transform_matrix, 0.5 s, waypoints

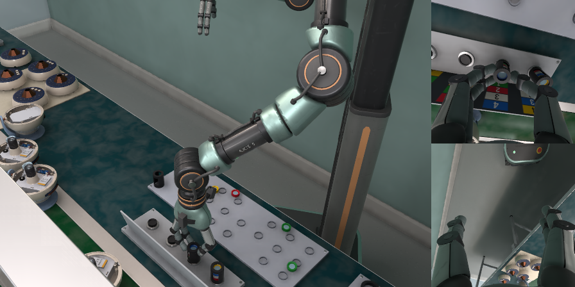R 432 -237 266, 0 0 -100, 0 100 0, 126, tips 0 -75 146, 12 74 147, -12 74 147. L 268 558 56, 0 0 -100, -92 38 0, 23, tips 0 20 145, 12 -20 146, -12 -20 147. Base. Camera 61 1229 893, 18 -77 -61, -97 -23 1
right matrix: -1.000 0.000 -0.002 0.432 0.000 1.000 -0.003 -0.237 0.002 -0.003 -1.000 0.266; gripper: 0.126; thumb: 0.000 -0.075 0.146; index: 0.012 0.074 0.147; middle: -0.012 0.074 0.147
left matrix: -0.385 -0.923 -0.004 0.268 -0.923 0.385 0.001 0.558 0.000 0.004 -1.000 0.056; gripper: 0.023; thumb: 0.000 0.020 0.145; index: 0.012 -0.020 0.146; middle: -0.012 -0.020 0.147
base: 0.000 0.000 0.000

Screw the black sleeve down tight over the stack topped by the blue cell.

right matrix: -1.000 0.000 -0.001 0.432 0.000 1.000 -0.001 -0.237 0.001 -0.001 -1.000 0.266
left matrix: -1.000 0.015 -0.002 0.269 0.015 1.000 0.002 0.560 0.002 0.002 -1.000 0.055; gripper: 0.008; thumb: 0.000 0.014 0.143; index: 0.012 -0.015 0.145; middle: -0.012 -0.014 0.146
